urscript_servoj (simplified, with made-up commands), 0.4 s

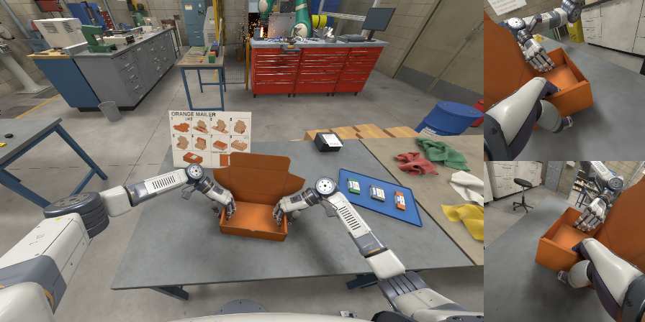R joints 12 32 -16 93 84 -90 -58, 408 -181 822, -29 22 -93, 16 97 18, 5, tips 16 38 124, 20 58 125, 4 58 125, -12 58 121, -28 63 109. L joints 59 30 -86 75 120 -65 -68, 446 52 826, -36 -11 -93, 16 97 -17, 18, tips 15 -24 124, 21 -56 126, 4 -57 126, -13 -55 122, -27 -60 109. Torso joints 745. Base. Head -2 45. Camera 130 -3 1460, 71 -3 -70, -4 -100 0
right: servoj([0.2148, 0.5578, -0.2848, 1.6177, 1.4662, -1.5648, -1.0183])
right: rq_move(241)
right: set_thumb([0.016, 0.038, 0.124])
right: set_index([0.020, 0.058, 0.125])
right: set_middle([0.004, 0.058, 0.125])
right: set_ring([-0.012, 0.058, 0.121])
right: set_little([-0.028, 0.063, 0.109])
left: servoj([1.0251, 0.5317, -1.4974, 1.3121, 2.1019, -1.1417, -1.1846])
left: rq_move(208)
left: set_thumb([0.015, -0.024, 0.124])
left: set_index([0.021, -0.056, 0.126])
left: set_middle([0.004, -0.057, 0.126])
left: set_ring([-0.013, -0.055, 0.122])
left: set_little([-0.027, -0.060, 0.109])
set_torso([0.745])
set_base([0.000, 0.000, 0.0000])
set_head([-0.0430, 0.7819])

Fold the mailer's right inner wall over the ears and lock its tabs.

right: servoj([0.2603, 0.5495, -0.2991, 1.5353, 1.4783, -1.5968, -1.0507])
right: rq_move(255)
right: set_thumb([0.017, 0.050, 0.120])
right: set_index([0.020, 0.049, 0.122])
right: set_middle([0.004, 0.057, 0.124])
right: set_little([-0.029, 0.063, 0.109])
left: servoj([1.0144, 0.4964, -1.4911, 1.2496, 2.1057, -1.1468, -1.1998])
left: rq_move(242)
left: set_thumb([0.016, -0.034, 0.122])
left: set_index([0.020, -0.050, 0.124])
left: set_middle([0.004, -0.053, 0.125])
left: set_ring([-0.013, -0.053, 0.122])
left: set_little([-0.027, -0.052, 0.109])
set_base([0.000, 0.000, -0.0002])
